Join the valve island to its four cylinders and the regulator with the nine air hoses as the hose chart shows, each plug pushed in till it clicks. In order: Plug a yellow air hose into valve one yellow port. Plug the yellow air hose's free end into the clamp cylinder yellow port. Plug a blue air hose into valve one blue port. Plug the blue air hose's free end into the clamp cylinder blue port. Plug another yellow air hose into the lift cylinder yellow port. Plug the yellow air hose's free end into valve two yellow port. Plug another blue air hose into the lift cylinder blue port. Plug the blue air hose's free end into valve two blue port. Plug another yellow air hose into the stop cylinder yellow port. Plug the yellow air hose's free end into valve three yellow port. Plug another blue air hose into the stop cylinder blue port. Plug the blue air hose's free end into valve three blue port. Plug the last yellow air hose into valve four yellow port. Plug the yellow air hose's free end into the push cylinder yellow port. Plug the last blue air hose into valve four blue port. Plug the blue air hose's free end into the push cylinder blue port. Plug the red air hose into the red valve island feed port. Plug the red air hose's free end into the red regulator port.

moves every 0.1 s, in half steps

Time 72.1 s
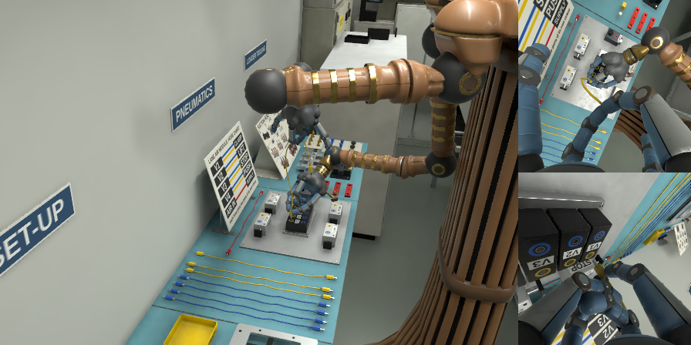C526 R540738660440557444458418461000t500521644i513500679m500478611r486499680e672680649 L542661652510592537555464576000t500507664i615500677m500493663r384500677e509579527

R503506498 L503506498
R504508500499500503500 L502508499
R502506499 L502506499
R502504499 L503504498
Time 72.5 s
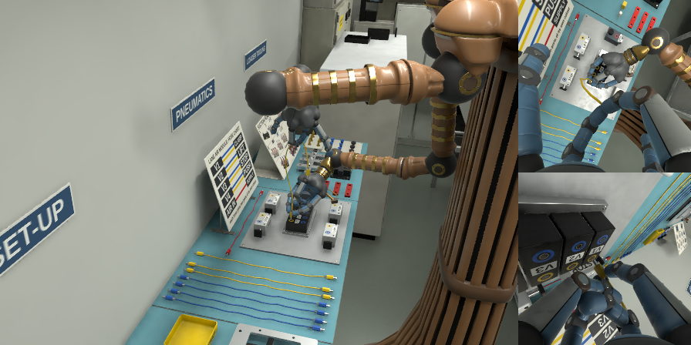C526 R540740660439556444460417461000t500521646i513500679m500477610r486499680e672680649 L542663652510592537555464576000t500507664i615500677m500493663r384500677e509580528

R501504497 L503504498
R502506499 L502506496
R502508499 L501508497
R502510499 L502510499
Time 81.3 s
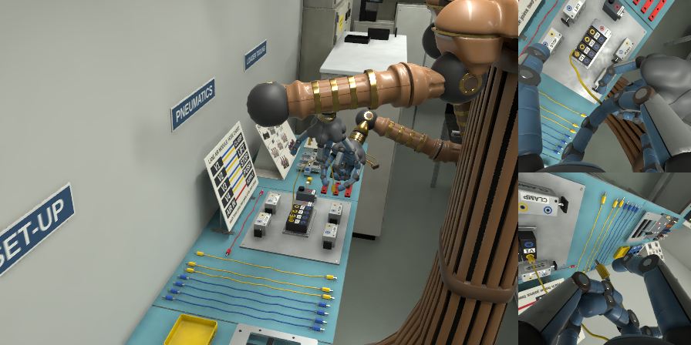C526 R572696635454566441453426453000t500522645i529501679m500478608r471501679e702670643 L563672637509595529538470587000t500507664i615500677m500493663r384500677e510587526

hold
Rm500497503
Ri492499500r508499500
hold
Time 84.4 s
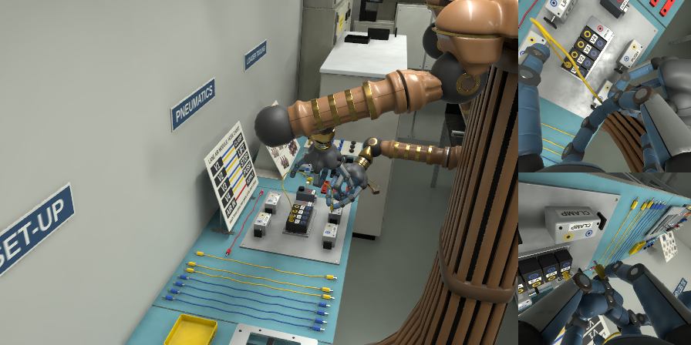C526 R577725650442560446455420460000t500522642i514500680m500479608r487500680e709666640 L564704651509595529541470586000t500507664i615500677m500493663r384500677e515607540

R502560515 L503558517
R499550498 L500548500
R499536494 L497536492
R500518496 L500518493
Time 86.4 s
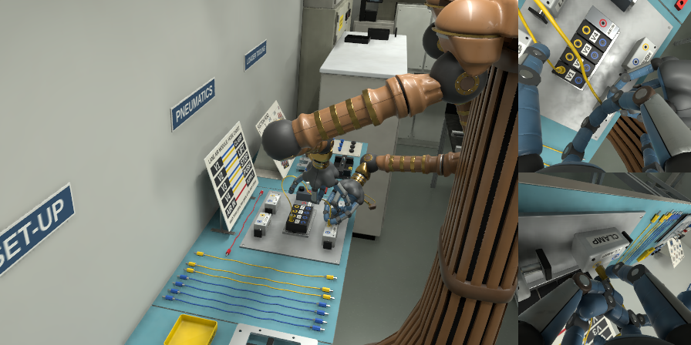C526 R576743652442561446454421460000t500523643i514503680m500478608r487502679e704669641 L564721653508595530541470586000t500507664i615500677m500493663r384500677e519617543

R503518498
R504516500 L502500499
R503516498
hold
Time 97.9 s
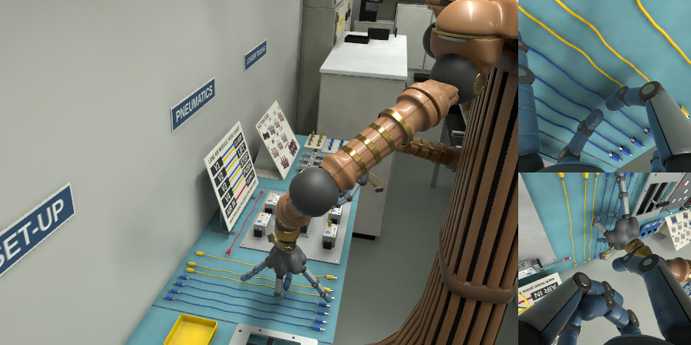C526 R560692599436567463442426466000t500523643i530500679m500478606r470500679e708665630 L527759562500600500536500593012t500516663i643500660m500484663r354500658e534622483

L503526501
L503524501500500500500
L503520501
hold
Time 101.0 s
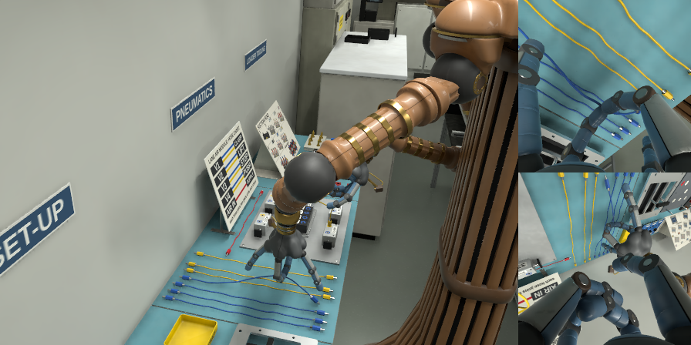C526 R560693600436567463442426467000t500523643i530500679m500478605r470500679e708665630 L526740562500600500539500592000t500507663i622500674m500492662r380500676e530609478

L492394503499506498500r501500500e482426483
R499504498 L490394504500504500500i496500502r504500501e483422484
R485522488500502500500e483512511 L489396505500506500500i497500501r505500502e485424488
R469540477500506500500e468522524 L484398505499506498500e488426491
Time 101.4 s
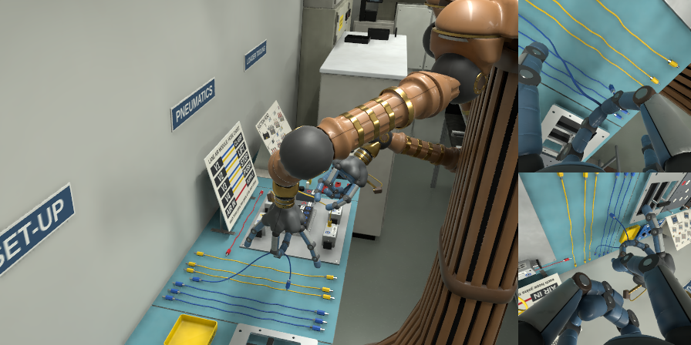C526 R559695598436567463442426467000t500523642i530500679m500478605r470500679e707666631 L523718562499600501543500590000t500507663i617500677m500492662r383500676e527593474

R456556466500508500500e457526515 L477406505499506498500e490430495
R450566461498508501500 L473412505499506498500e492436498
R446570458499510503500 L470416505499508498500e493436500
R445572454501510502500 L468422506500508500500
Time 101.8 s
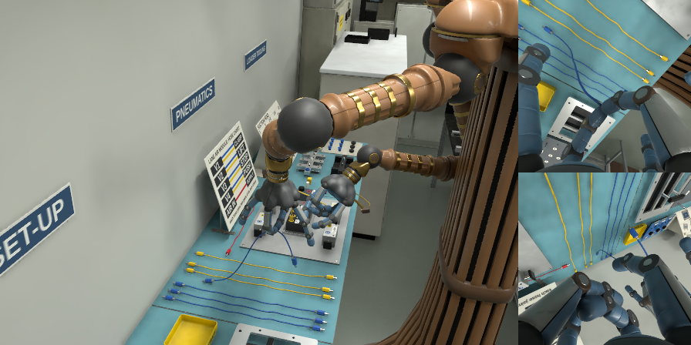C526 R547709590433567468440426471000t500523644i530500679m500478605r470500679e697671632 L517698563500600500548500588000t500507663i615500677m500492663r384500677e525578473

R447574456500508500500e433528509 L471434506500506500500
R445574461500508500500e426530520 L477444505500506500500
R443576465498506501500 L484454505
R445578468498504501500 L492462505500502500500
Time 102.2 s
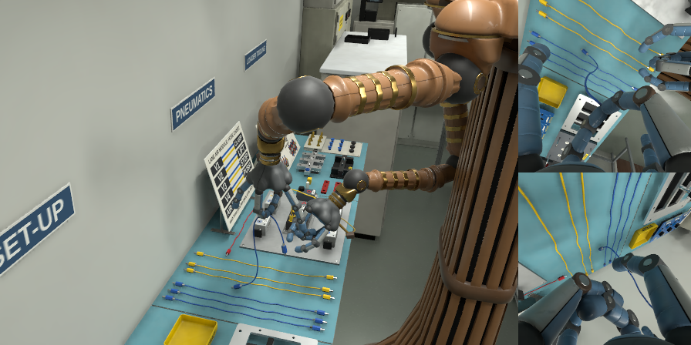C526 R534726581431567472438426474000t500523642i530500679m500478605r470500679e682677634 L511686564500600500551500586000t500507663i615500677m500492663r384500677e525568472

R449574475 L497464502
R457566480 L501464502
R465554486500500500500 L503466501
R476540491 L503472501
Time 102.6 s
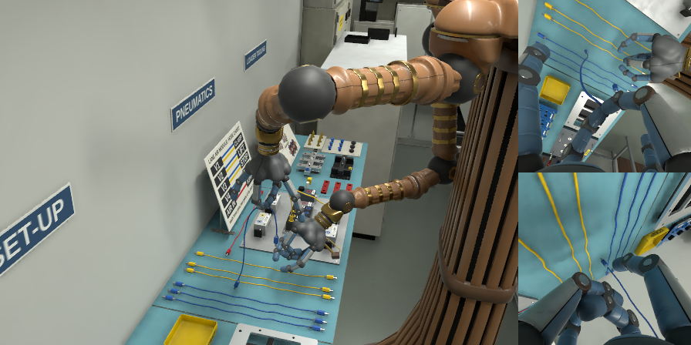C526 R524740576431567472438426475000t500523643i530500679m500478605r470500679e668680636 L510678564500600500552500586000t500507663i615500677m500492663r384500677e526563472

R489518497 L504484502
hold
hold
R503500501
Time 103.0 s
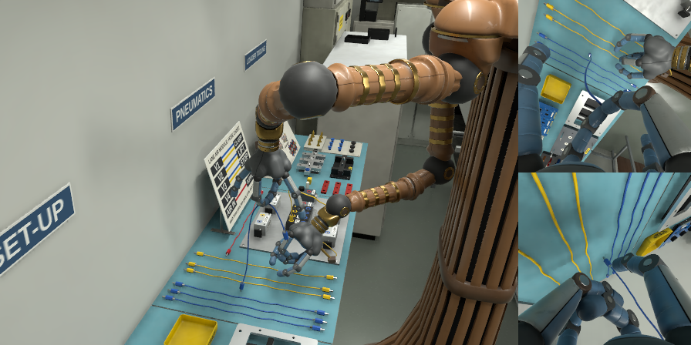C526 R522743576431567472438426475000t500523642i530500679m500478605r470500679e666680637 L511676564500600500552500586000t500507663i615500677m500492663r384500677e526561471

R503500501
hold
R503498501 L504498502
L506498501
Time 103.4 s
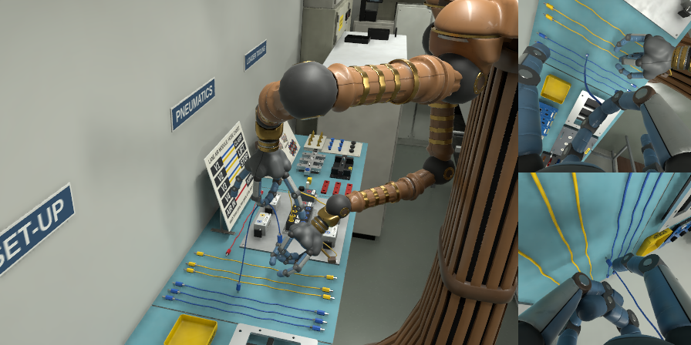C526 R522743575431567472438426475000t500523643i530500679m500478605r470500679e665680637 L511677564500600500552500586000t500507663i615500677m500492663r384500677e526562471

hold
R503498501
hold
hold
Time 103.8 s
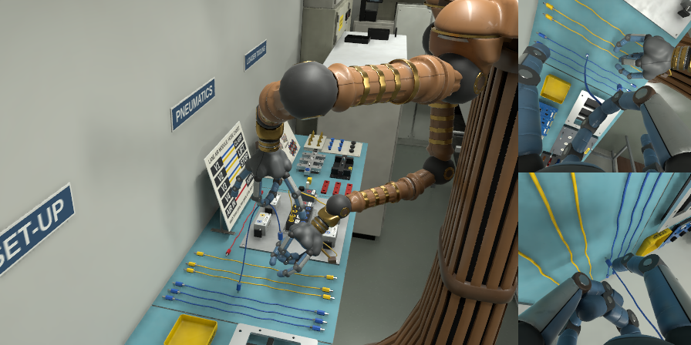C526 R522743575431567472438426475000t500523642i530500679m500478605r470500679e665680637 L511676564500600500552500586000t500507663i615500677m500492663r384500677e526561471

hold
hold
hold
hold
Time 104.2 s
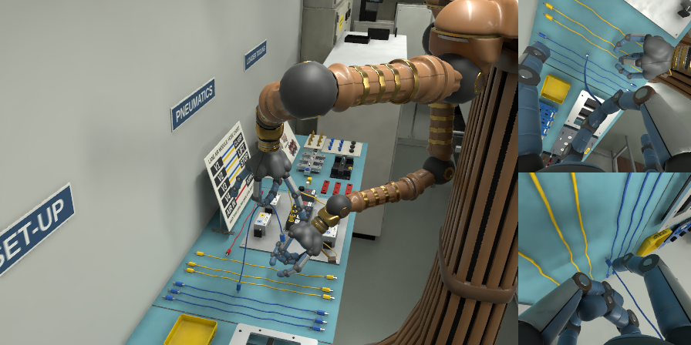C526 R522743575431567472438426475000t500523642i530500679m500478605r470500679e665680637 L511677564500600500552500586000t500507663i615500677m500492663r384500677e526561471

hold
hold
hold
Rm500498504
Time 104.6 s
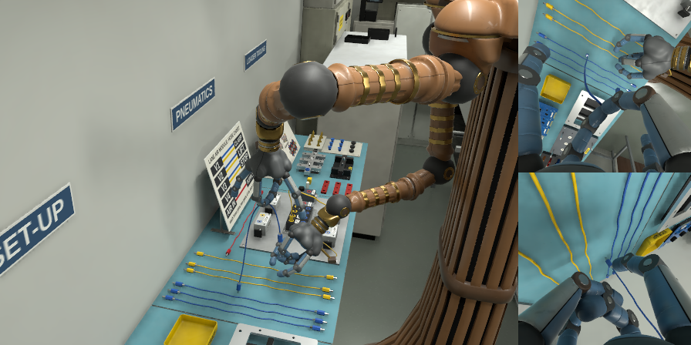C526 R522743575431567472438426475000t500523643i530500679m500478605r470500679e665680637 L511677564500600500552500586000t500507663i615500677m500492663r384500677e526561471

hold
hold
hold
hold
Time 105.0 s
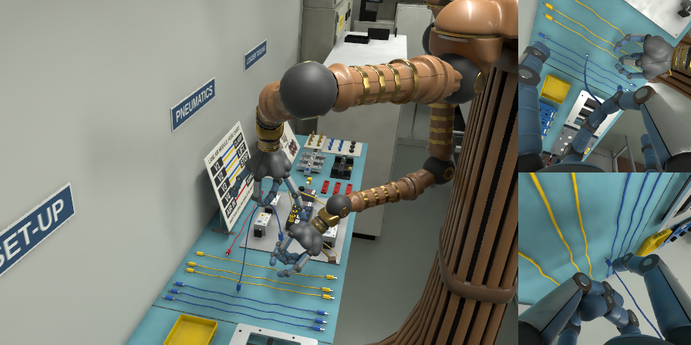C526 R522743575431567472438426475000t500523642i530500679m500478605r470500679e665680637 L511677564500600500552500586000t500507663i615500677m500492663r384500677e526561471

hold
hold
hold
hold
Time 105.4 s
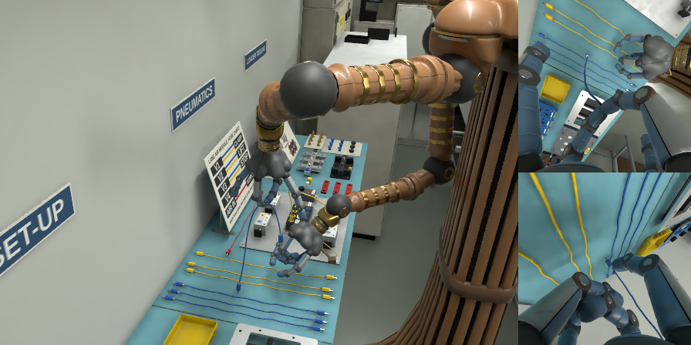C526 R522743575431567472438426475000t500523643i530500679m500478604r470500679e665680637 L511677564500600500552500586000t500507663i615500677m500492663r384500677e526561471

Rm500498504
hold
Rm500497503
hold
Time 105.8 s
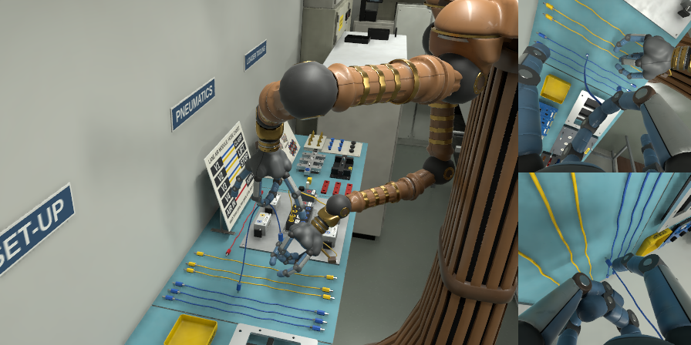C526 R522743575431567472438426475000t500523641i530500679m500479605r470500679e665680637 L511677564500600500552500586000t500507663i615500677m500492663r384500677e526561471

hold
hold
hold
hold
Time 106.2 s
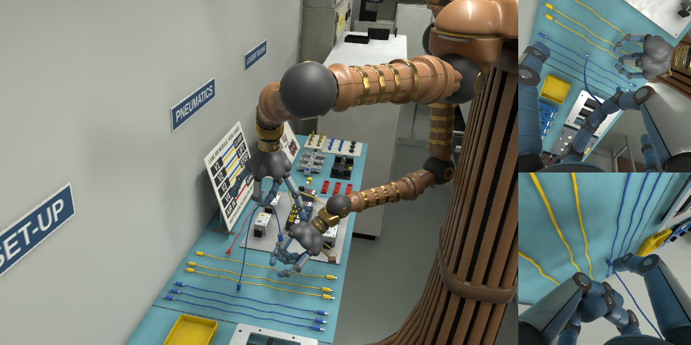C526 R522743575431567472438426475000t500523643i530500679m500478604r470500679e665680637 L511677564500600500552500586000t500507663i615500677m500492663r384500677e526561471

hold
hold
hold
hold
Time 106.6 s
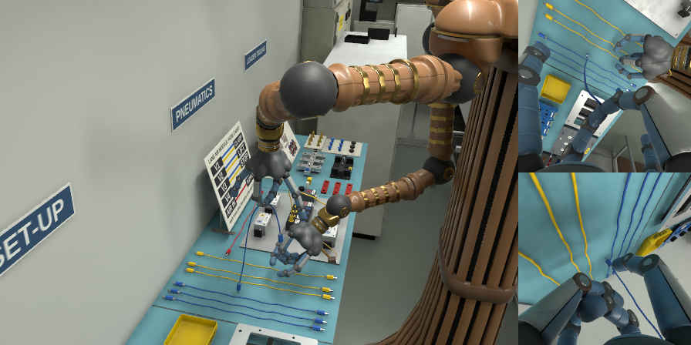C526 R522743575431567472438426475000t500523641i530500679m500479604r470500679e665680637 L511677564500600500552500586000t500507663i615500677m500492663r384500677e526561471

hold
hold
hold
hold
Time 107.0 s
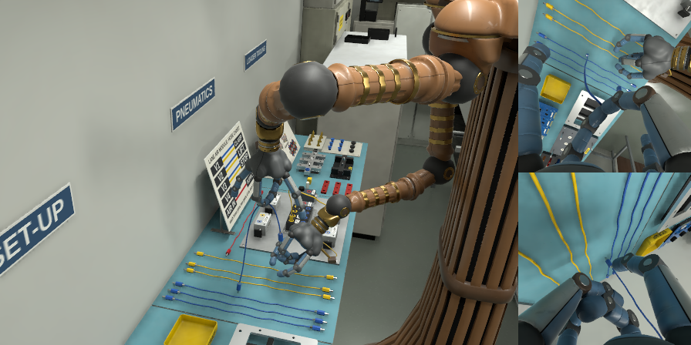C526 R522743575431567472438426475000t500524642i530500679m500479604r470500679e665680637 L511677564500600500552500586000t500507663i615500677m500492663r384500677e526561471

hold
hold
hold
hold
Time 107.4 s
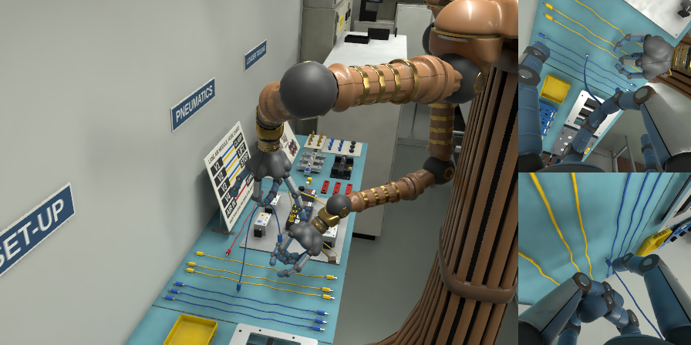C526 R522743575431567472438426475000t500523641i530500679m500479604r470500679e665680637 L511677564500600500552500586000t500507663i615500677m500492663r384500677e526561471

hold
hold
hold
hold
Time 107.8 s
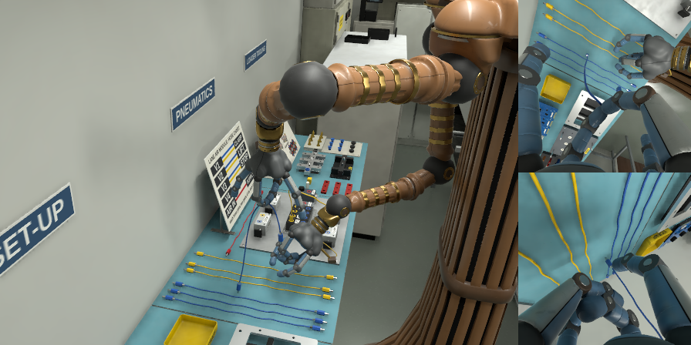C526 R522743575431567472438426475000t500524642i530500679m500479604r470500679e665680637 L511677564500600500552500586000t500507663i615500677m500492663r384500677e526561471

hold
hold
hold
hold
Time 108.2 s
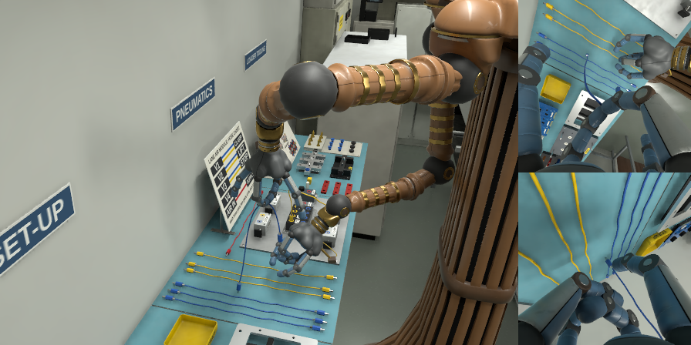C526 R522743575431567472438426475000t500523642i530500679m500478604r470500679e665680637 L511677564500600500552500586000t500507663i615500677m500492663r384500677e526561471

hold
hold
hold
hold
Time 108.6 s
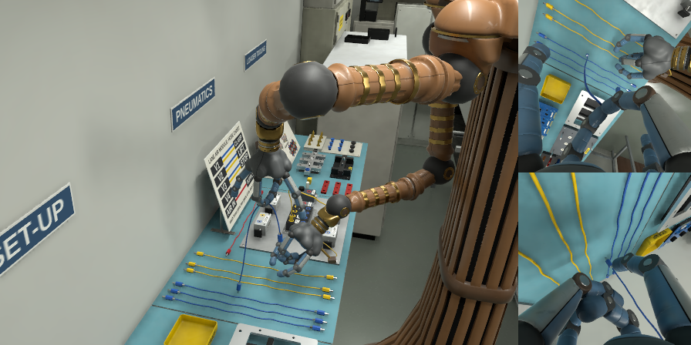C526 R522743575431567472438426475000t500524642i530500679m500479604r470500679e665680637 L511677564500600500552500586000t500507663i615500677m500492663r384500677e526561471

hold
hold
hold
hold
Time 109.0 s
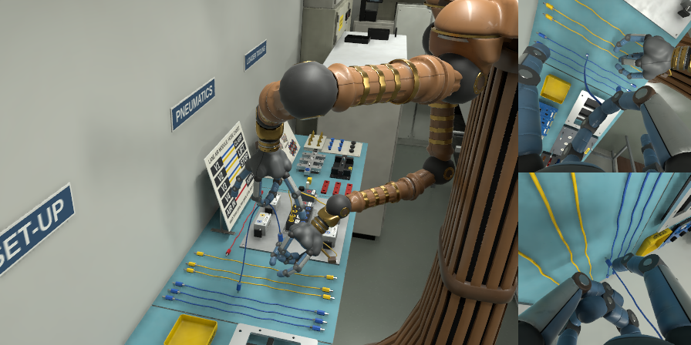C526 R522743575431567472438426475000t500523643i530500679m500478603r470500679e665680637 L511677564500600500552500586000t500507663i615500677m500492663r384500677e526561471

hold
R485506498 L494498501
R465512493498500501500 L485496502
R448516492497500502500 L477496500
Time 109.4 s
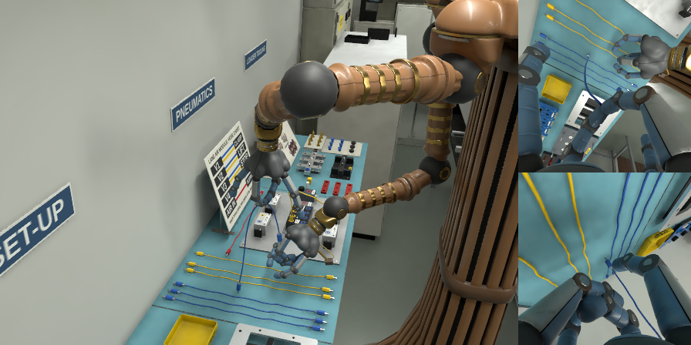C526 R518745574431567472438425475000t500524641i530500679m500479604r470500679e660681638 L509676564500600500552500586000t500507663i615500677m500492663r384500677e526561472

R443520491495500503500 L472498501
R438522491495500503500 L469496500
R439522489495500503500 L468494501
R444518490 L471494499
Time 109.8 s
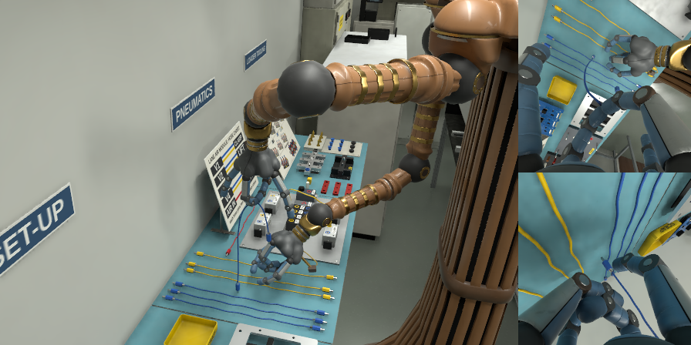C526 R504750572429564470440423478000t500524643i530500679m500478604r470500679e643681643 L502676564500600500552500586000t500507663i615500677m500492663r384500677e525561473

R454516491497498502500 L477496500
R461512491 L481496500
R468512490 L488498500
R470510490498500501500 L496498500
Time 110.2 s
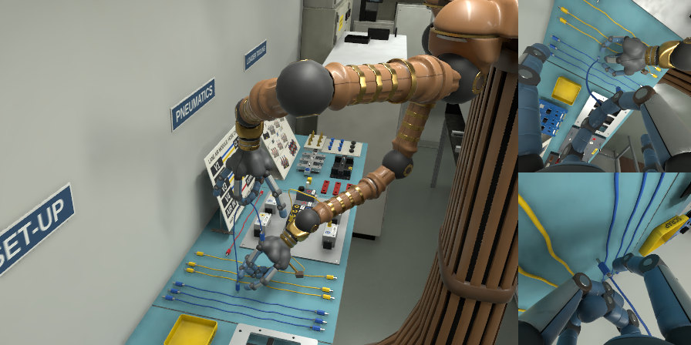C526 R495753570429563469441422479000t500524641i530500679m500479604r470500679e630679645 L497676563500600500552500586000t500507663i615500677m500492663r384500677e525561473

R473508491
R485504495
R497500499
hold
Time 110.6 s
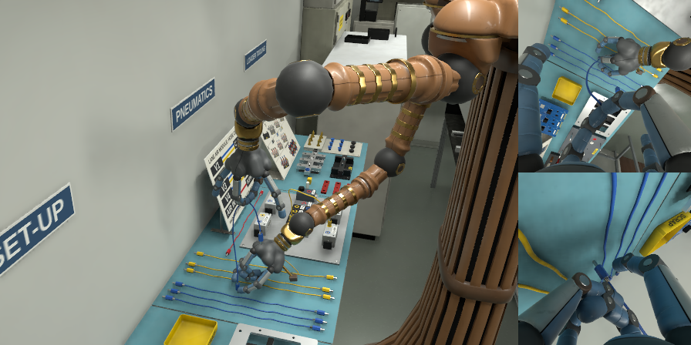C526 R490755568428563469441422479000t500524642i530500679m500478604r470500679e624678645 L496676563500600500552500586000t500507663i615500677m500492663r384500677e525561473

hold
hold
L501498502
hold
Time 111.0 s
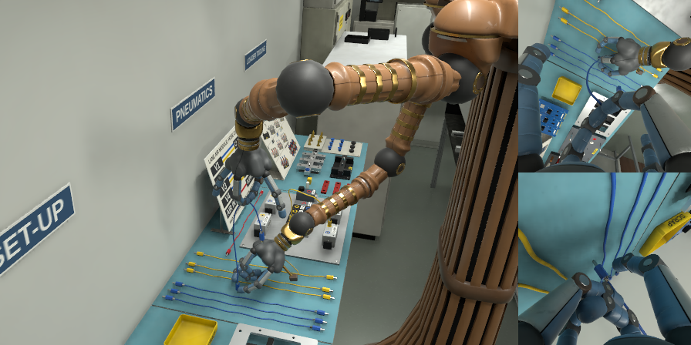C526 R491755568428563469441422479000t500524641i530500679m500479604r470500679e624678645 L496676563500600500552500586000t500507663i615500677m500492663r384500677e525561473

hold
hold
hold
hold
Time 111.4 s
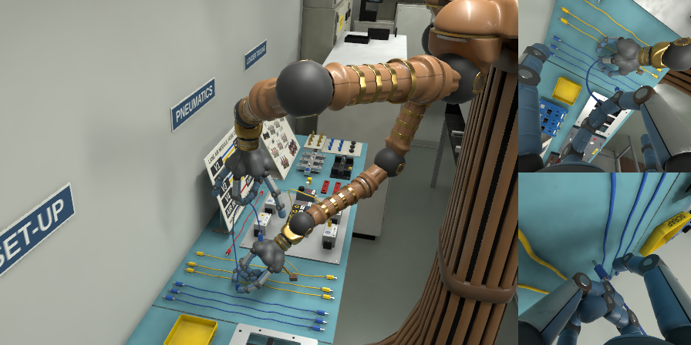C526 R490755568429563469441422479000t500524642i530500679m500479604r470500679e624678645 L496676563500600500552500586000t500507663i615500677m500492663r384500677e525561473

hold
hold
hold
Ri492500500r508500500
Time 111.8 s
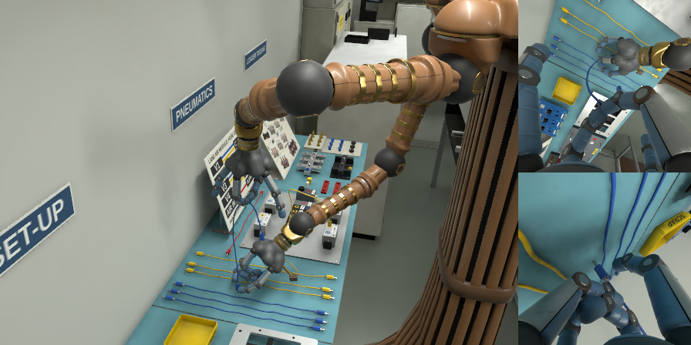C526 R491755568428563469441422479000t500523642i530500679m500478603r470500679e624678645 L496676563500600500552500586000t500507663i615500677m500492663r384500677e525561473

hold
Ri492500500r508500500
Ri492500500r508500500
Ri491500499r508500499
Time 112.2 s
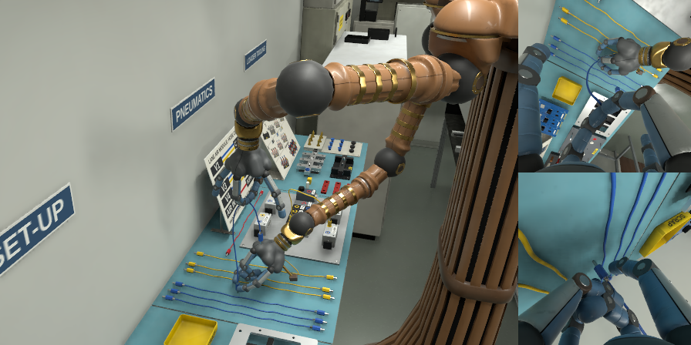C526 R491755568428563469441422479000t500524641i521500680m500479604r479500680e624678645 L496676563500600500552500586000t500507663i615500677m500492663r384500677e525561473

Ri489500497r510500497
Ri488500496r512500496
Ri487499495r511500496
Ri486499494r511499496
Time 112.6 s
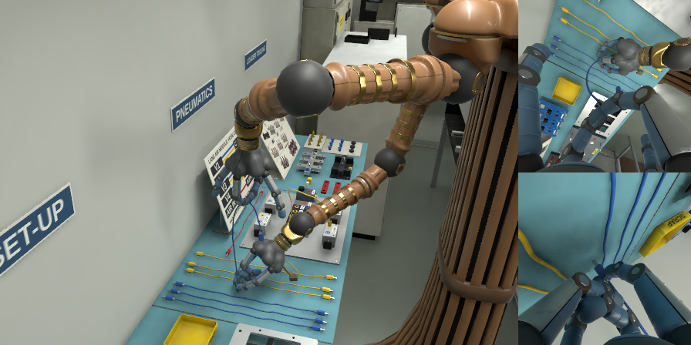C526 R490755568428563469441422479000t500524642i514500679m500478603r486500679e624678645 L496676563500600500552500586000t500507663i615500677m500492663r384500677e525561473

Ri486499493r513499494
Ri487499493r514499493
hold
hold
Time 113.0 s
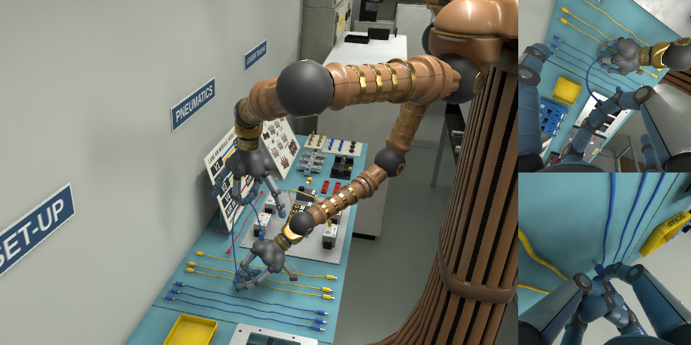C526 R491755568428563469441422479000t500524642i513500680m500479604r485500680e624678645 L496676563500600500552500586000t500507663i615500677m500492663r384500677e525561473

hold
Ri492500496r506500498
Ri483500490r518500490
hold
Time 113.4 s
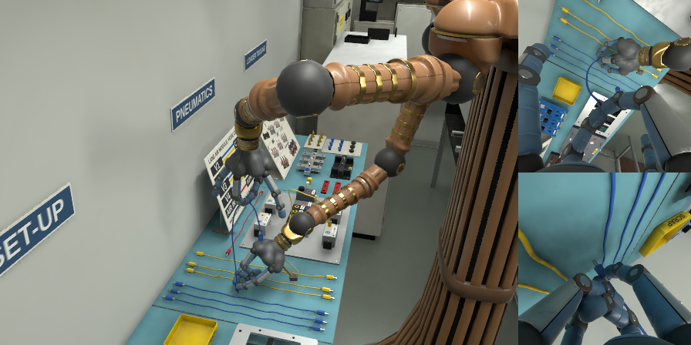C526 R491755568428563469441422479000t500524641i513501680m500479604r485501681e624678645 L496676563500600500552500586000t500507663i615500677m500492663r384500677e525561473

Rr518499489
hold
hold
hold
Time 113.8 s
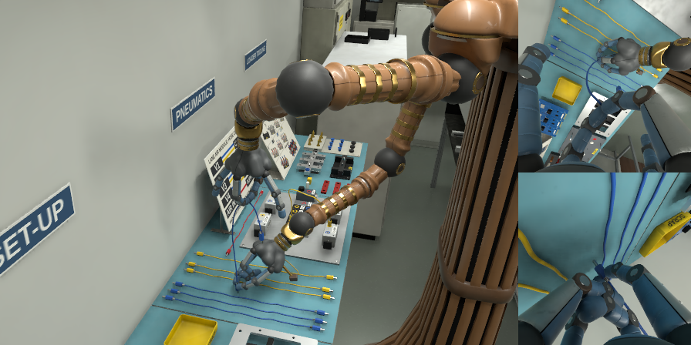C526 R491755568428563469441422479000t500524642i513501680m500478604r486501680e624678645 L496676563500600500552500586000t500507663i615500677m500492663r384500677e525561473

hold
hold
hold
hold
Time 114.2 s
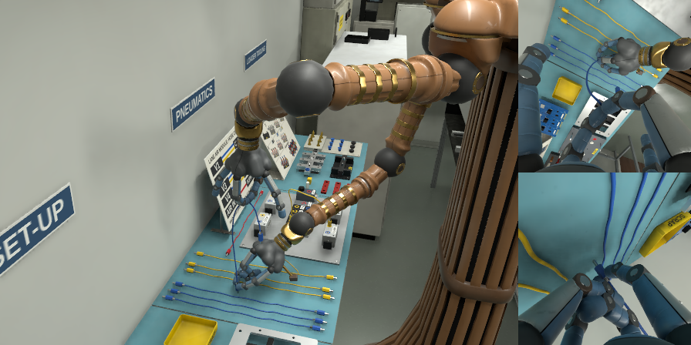C526 R491755568428563469441422479000t500524641i513501680m500479604r486501680e624678645 L496676563500600500552500586000t500507663i615500677m500492663r384500677e525561473

R503474501 L504480502
R504446502 L505460504502500499500
R508426509 L510440508506500499500
R512416516 L513428513514500496500
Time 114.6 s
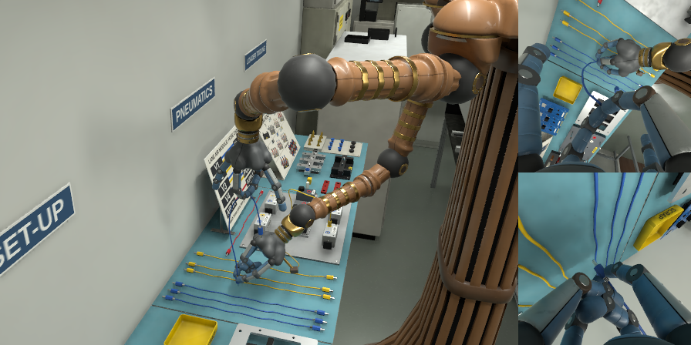C526 R491745569429563469441422479000t500524642i513500680m500478604r486500680e628679646 L497668564501600502551498586000t500507663i615500677m500492663r384500677e526557471

R516406523 L517414520520502495500
R519400526 L518404522525502494500
R519396526 L519398523526500493500
R517396527 L519398526526500493500
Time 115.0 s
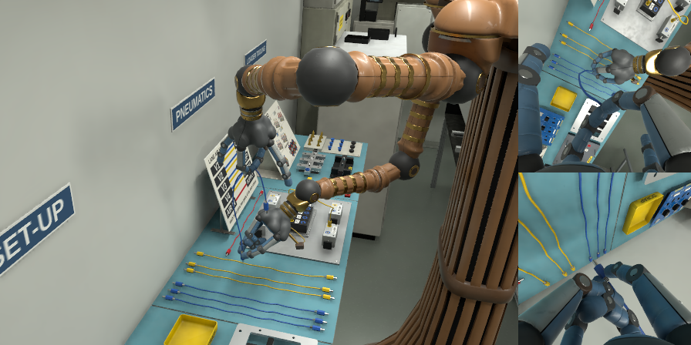C526 R495724574429563468441422479000t500524641i513500680m500479604r486500680e638681645 L500648569505598519552481584000t500507663i615500677m500492662r384500677e534552462

R518396529 L520400528526502493500
R520398532 L521402530525502491500
R527404540500498500500 L528406537525500491500
R534412552500496500500 L535414549526500493500
